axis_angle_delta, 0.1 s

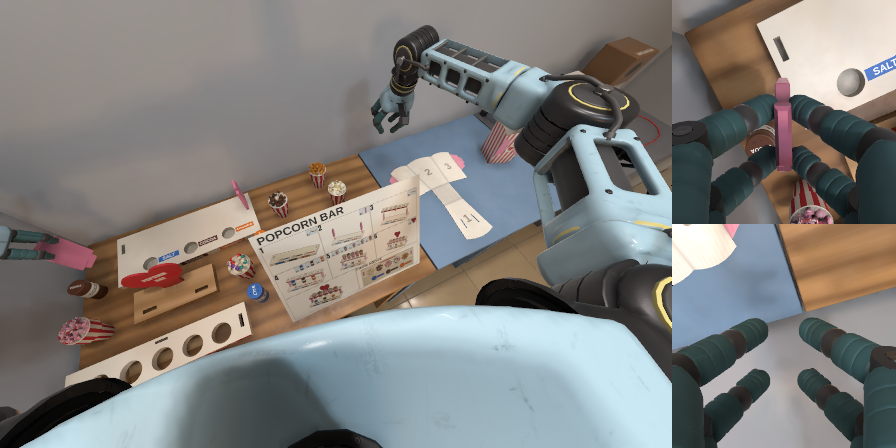R 648 -289 240, 26 -1 -97, 11 99 2, 17, tips 19 -17 131, 19 17 131, -19 17 131, -19 -17 131. L 457 598 204, 25 -7 -97, -22 -98 1, 3, tips 19 9 130, 19 -10 131, -19 -9 131, -19 10 130. Base. Head -13 62. Camera 117 -13 686, 46 -11 -88, -22 -97 0

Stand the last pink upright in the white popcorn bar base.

right position: 0.0 0.0 0.0; gripper: 1.8; thumb: 0.0 0.0 0.0; index: 0.0 0.0 0.0; middle: 0.0 0.0 0.0; ring: 0.0 0.0 0.0
left position: 5.6 -1.3 -3.1; rotation: 0.02 -0.03 1.00 19.5; gripper: 0.0; thumb: 0.0 -1.5 -0.8; index: 0.0 2.3 -1.3; middle: 0.0 2.1 -1.3; ring: 0.0 -2.2 -1.2
base: 0.0 0.0 0.0
